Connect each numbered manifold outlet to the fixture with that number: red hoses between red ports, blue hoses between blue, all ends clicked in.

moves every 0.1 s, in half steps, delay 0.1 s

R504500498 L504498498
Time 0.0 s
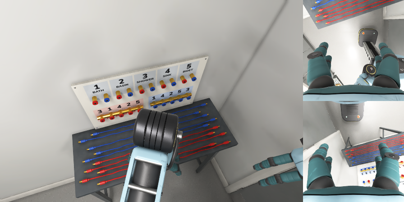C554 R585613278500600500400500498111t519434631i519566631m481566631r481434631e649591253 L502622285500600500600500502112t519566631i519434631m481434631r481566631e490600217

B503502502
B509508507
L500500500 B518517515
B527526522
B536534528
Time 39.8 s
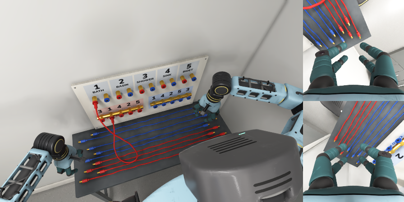C554 R563676359496600500422497562028t519477631i519522631m481522631r481477631e637621333 L418691306501600500479500402028t519522631i519478631m481478631r481522631e410622231

R561608566499546496500e504522495 L486580571502460501500
R554612568501546498500 L485584573500458500500
R552612569503546499500 L487584575501458503500e506576580
R550612568503546499500 L487584575501458503500
R548612568503544499500 L488582576501460503500
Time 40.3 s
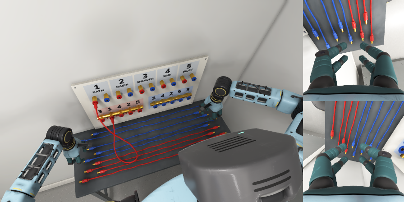C554 R576699373500600499446501584028t519477631i519522631m481522631r481477631e638627331 L415707321501600499509499400028t519522631i519478631m481478631r481522631e408639246

R536608564503536499500 L498580571501466503500
R524604558502528501500 L513574565501476503500
R508596553 L528568557503486503500
R498584546 L537560549
R494566534 L534546538
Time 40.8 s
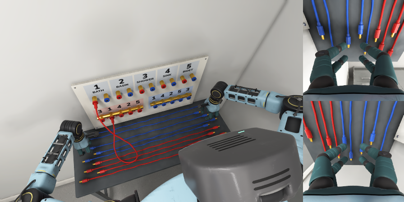C554 R583721387500600499469501595028t519477631i519522631m481522631r481477631e632634337 L416724336501600499531499405028t519522631i519478631m481478631r481522631e414652262

R493546521503502499500e464520520 L528532526502500501500
R496526511e477510512 L515516511
Re487504507
R500500500502500501500 L503500499
hold
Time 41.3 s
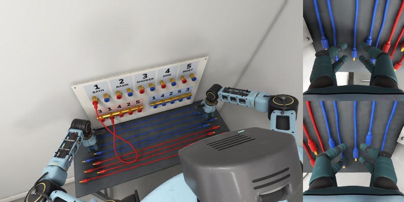C554 R582731392500600499470501596028t519477631i519522631m481522631r481477631e625638341 L421731342500600500532500405028t519522631i519478631m481478631r481522631e417657267

hold
R501500498
hold
R499500497 L499498497
hold
hold
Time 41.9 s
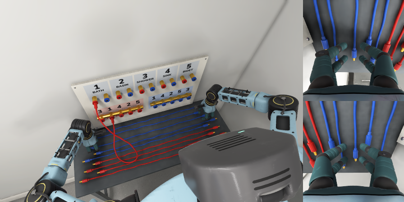C554 R582731392500600500470500595028t519477631i519522631m481522631r481477631e625638341 L421731342500600500532500405028t519522631i519478631m481478631r481522631e417657267

hold
R497508497 L501508498
R494516498 L503516497500498500500
R496524499 L503524497
R499528497 L503528497
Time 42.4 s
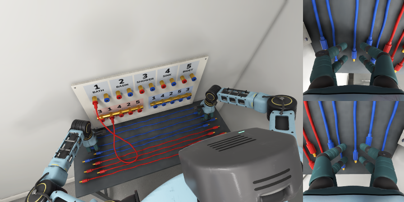C554 R581733392500600500470500595028t519477631i519522631m481522631r481477631e624639341 L421733342500600500533500406028t519522631i519478631m481478631r481522631e418657268

R501528498 L501528498
R501524498 L501526498
R501516498 L501516498
hold
Rt500505500i500495500m500495500r500504500 Lt500495500i500505500m500505500r500495500
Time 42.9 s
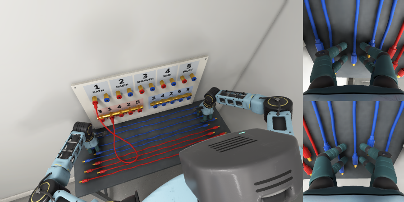C554 R581737392500600500470499595028t519478631i519522631m481522631r481478631e622641342 L421737342500600501533501406028t519522631i519478631m481477631r481522631e419659269

Ri500495500m500495500
hold
R501510498t500504500i500495500m500495500r500504500 Lt500495500i500505500m500505500r500495500
Rt500504500i500495500m500495500r500504500 Lt500495500i500505500m500505500r500495500
Rt500504500i500495500r500504500 Lm500505500
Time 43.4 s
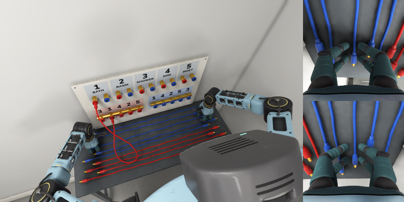C554 R581737392500600501470499595019t519482631i519518631m481519631r481482631e622642342 L421737342500600501533501406017t519516631i519483631m481481631r481517631e419659269

Rt500504500i500495500m500495500r500504500 Lt500495500i500505500m500505500r500495500
Rt500504500i500495500m500495500r500504500 Lt500496500i500505500m500505500r500495500
R501510496498502499500t500504500i500495500r500504500 Lt500496500m500505500
Rt500504500i500495500m500499500r500504500 Lt500496500i500505500m500501500r500495500
Rt500504500i500495500m500501500r500504500 Lt500496500i500505500r500501500
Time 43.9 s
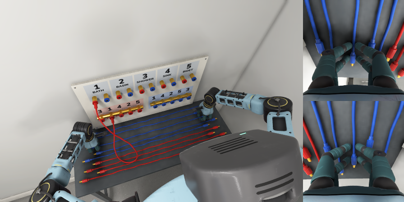C554 R581737392500600501470499596007t519488631i519512631m481516631r481487631e622642342 L421737342500600501533501406005t519510631i519489631m481484631r481513631e419659269

Rt500504500i500495500r500499500 Lt500495500i500505500r500501500
Rt500504500i500495500 Lt500495500i500506500
Rt500505500 Lt500494500
Rt500505500i500494500 Lt500494498i500508497m500507498r500494498
Rt500506499 Lt500485492i500522488m500521491r500480491
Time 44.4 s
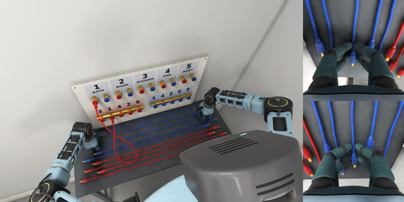C554 R581737392499600500471499596003t519491632i519511632m481517631r481486631e622642342 L421737342501600501533501406003t519509633i519490633m481484631r481514631e419659269

Rt500505498i500492497m500494499r500505499 Lt500477487i500533479m500532483r500469483
Rt500514493i500479489m500480492r500519492 Lt500475485i500537475m500534480r500466479
Rt500522487i500468480m500469484r500530484 Lm500533480r500467479
Rt500525485i500464476m500468481r500531480
R503510497 L501508498
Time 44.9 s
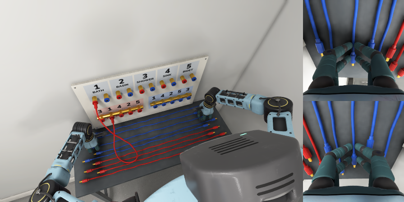C554 R581737392499600500471499596002t519492632i519510632m481514630r481490630e622642342 L421737342501600501533501406002t519509632i519490632m481487631r481511630e419659269

R503498497r500530481 L501498496
R502484492 L504484495
R506468481 L508468482
R508454467e534468486 L512454468
R512452456 L516450457
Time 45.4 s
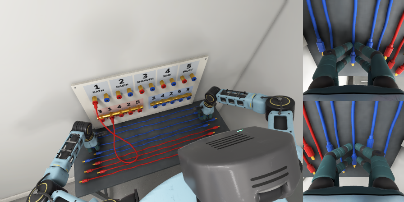C554 R581734391500600500471500596002t519492632i519510632m481514630r481490630e624640341 L422734341500600500533500406002t519509632i519490632m481487631r481510630e418658267

R511458457 L515458459
R507472473 L510472474
hold
hold
R501500498
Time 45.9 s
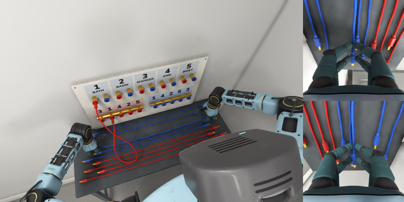C554 R583727385500600500471500596002t519492632i519510632m481514630r481490630e631635338 L424728335500600501533500406002t519509632i519490632m481487631r481510630e414654261

hold
hold
hold
L501500496
R501500498 L501500496
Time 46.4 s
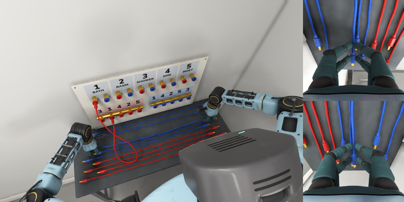C554 R583727385500600500471500596002t519492632i519510632m481514630r481490630e631635337 L424727335500600500533500406002t519509632i519490632m481487631r481510630e414654261

hold
R501498496
hold
hold
hold
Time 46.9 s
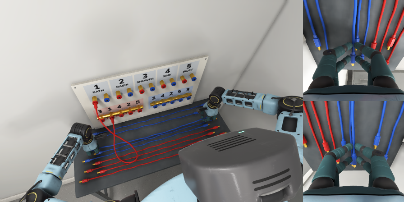C554 R583727384500600500471500596002t519491632i519510632m481514630r481490630e631635337 L424728335500600500533500406002t519509632i519490632m481487631r481510630e414654260

R507496479500498500500 L507496479
R514490456 L515490454500502500500
R525482422500494500500 L525482422500506500500
R533478397500492500500 L535478396500508500500
R538478380500488500500 L543478379500512500500
R539480372500482500500 L547480372498518499500
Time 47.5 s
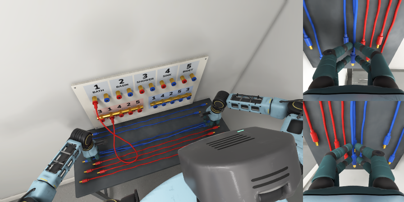C554 R586725374500600500468500595002t519491632i519510632m481514630r481490630e638634331 L427725324500600501531501405002t519509632i519490632m481487631r481510630e411649252

R537480371500476500500 L549478373499524497500
R529474377498470499500 L548472381499530497500
R513460399498464499500 L546456408499536497500
R494444425498458499500 L542436440498542499500
R477432459498456499500 L534420477498546499500
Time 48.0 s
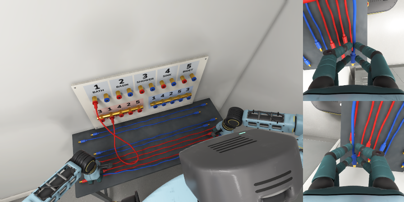C554 R593720348500600501452499588002t519491632i519510632m481514630r481490630e651630312 L437720299500600501513501401002t519509632i519490632m481487631r481510630e409632235

R462424486498454499500 L528410505496546499500
R456420501498454499500 L522404522495548496500
R452418506498452499500 L520402529493548496500
R451418508498454499500 L521402532495548494500
R448418506497452501500 L521402532497546497500
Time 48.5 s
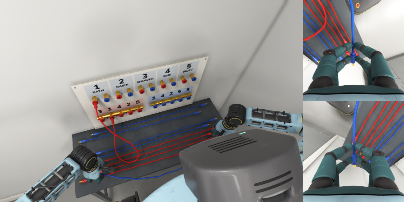C554 R585704344500600500426500567002t519491632i519510632m481514630r481490630e652629311 L443701299501600499479499402002t519509632i519490632m481487631r481510630e409626234

R441424502497452501500 L523406533503546499500
R430434497500452500500 L525412535504546501500
R415448490500454500500e445478581 L526420538504544501500e493536554
R402462484500454500500e429474591 L527430540504542501500e497538568
R388476475500454500500 L526440544502540501500e501538578
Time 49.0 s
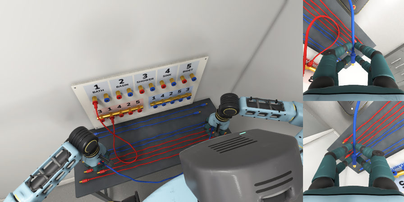C554 R572689344500600500407500537002t519491632i519510632m481514630r481490630e645627324 L448682306501600499448500414002t519509632i519490632m481487631r481510630e408632241

R378488468500454500500 L528448545500540500500e504536585
R371494463499454502500 L530452545500538500500e507524584
R367498462499456502500 L530456543500536500500e510512581
R366502466499456504500 L530456545500536500500e513498580
R370508473499458504500 L529458547500536500500e515488578
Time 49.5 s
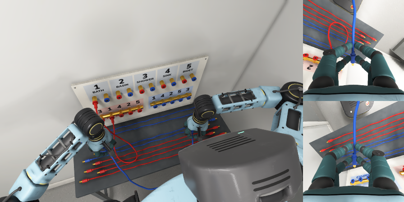C554 R546685339501600500400501504002t519491632i519510632m481514630r481490630e621622344 L454670316500600500426500433002t519509632i519491632m481487631r481510630e409638258

R382522502499462504500 L524460556500534500500e513478571
R399536533499468502500 L518464562501532498500e514468563
R424550566501478503500 L511470564503526499500e517466558
R448558586501486503500 L505476563502522501500e516468549
R465560598501490503500 L502482561502518501500e517468545
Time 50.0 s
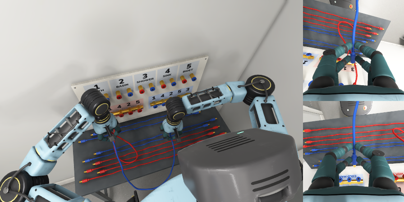C554 R522691341501600499403501477002t519491632i519510632m481514630r481490630e596624352 L458662328501600499412500453002t519509632i519491632m481487631r481510630e412633273

R470558600501492503500 L498484560502516501500e515468538
R474548595 L492492565502514501500e516470536
R477538587503498503500 L485500569504512501500e518482535
R480526576 L480510571504510501500e521492538
R484516564503500503500 L476514568504508501500
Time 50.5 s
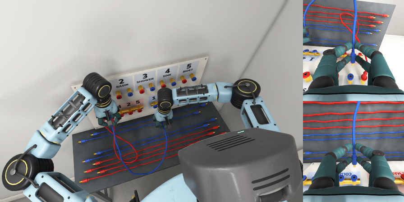C554 R514702361501600499404500472002t519491632i519510631m481514630r481490630e588630353 L457660343500600499407500464002t519509632i519491632m481487631r481510630e416627282

R489508549 L481512553502506501500
R494506534504500501500 L486510538502504501500
R498502518 L494506519
hold
L501500498502500501500
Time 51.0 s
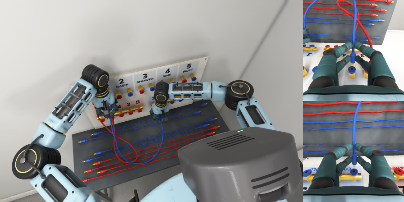C554 R511704372500600501404500471002t519491632i519510631m481514630r481490630e584632352 L453663354500600500405500468002t519509632i519491632m481487631r481510630e419627288

hold
hold
L503498499
hold
R502500501 L504498499
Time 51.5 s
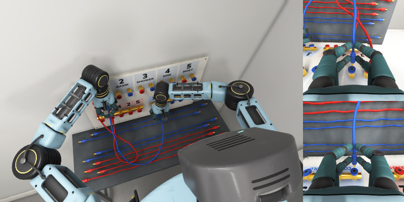C554 R511704372500600501404500471002t519491632i519510631m481514630r481490630e584632352 L452663354500600501405500468002t519509632i519491632m481487631r481510630e419627288

L506496500
hold
R503498499
hold
hold
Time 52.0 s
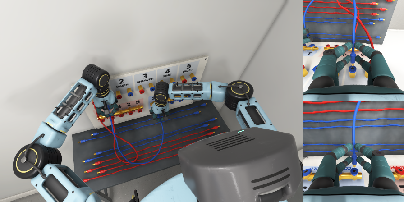C554 R511704372500600501404500471002t519491632i519510631m481514630r481490630e584632352 L453662354500600501405500468002t519509632i519491632m481487631r481510630e419627288

hold
R500496506
R498496514500502500500
R496496520
R496498520
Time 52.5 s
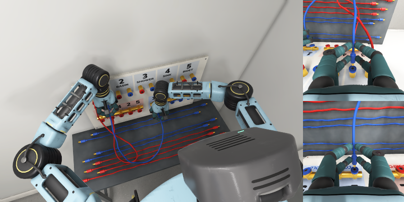C554 R511704374500600501404500472002t519491632i519510631m481514630r481490630e583632352 L453662354500600501405500468002t519509632i519491632m481487631r481510630e419627288

R496498520
R494498519
hold
R500498506
hold
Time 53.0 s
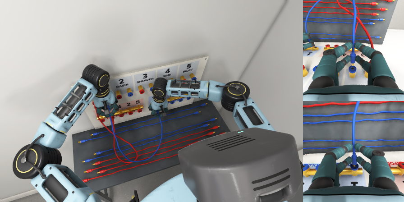C554 R510704378500600501404500472002t519491632i519510631m481514630r481490630e581633352 L453662354500600501405500468002t519509632i519491632m481487631r481510630e419627288

hold
hold
R498502514
R494504525t500533476i500456462m500458468r500539468 L502500501
R489506534t500535475i500454459m500456465r500541465
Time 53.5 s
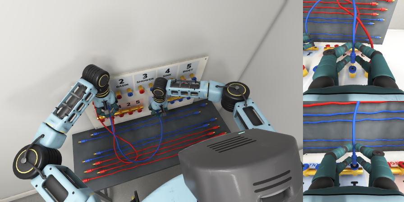C554 R510704379500600501404500472002t519491632i519510631m481514630r481490630e580633352 L453662354500600501405500468002t519509632i519491632m481487631r481510630e419627288

R490508537t500535474i500454458m500456464r500541464
R491506535
R494504525r500542464
R499504516
R503502505
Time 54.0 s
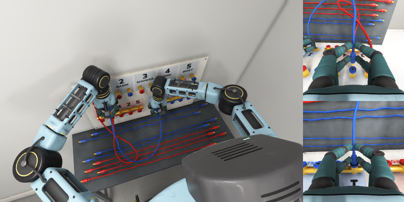C554 R509704380500600501404500472002t519491632i519510631m481513630r481490630e576634351 L454662353500600501405500468002t519509632i519491632m481487631r481510630e420627288

R506500495
R506498489
R506498489
hold
hold
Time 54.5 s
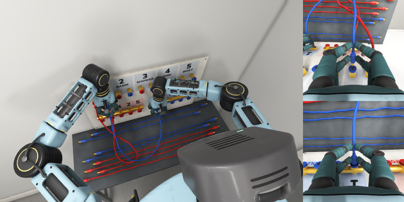C554 R509704380500600501404500472002t519491632i519510631m481513630r481491630e579633352 L453663355500600501405500468002t519509632i519491632m481487631r481510630e419627288

R505498491
hold
hold
hold
R504498493r500541464
R504498495t500525483i500463473m500465477r500532477
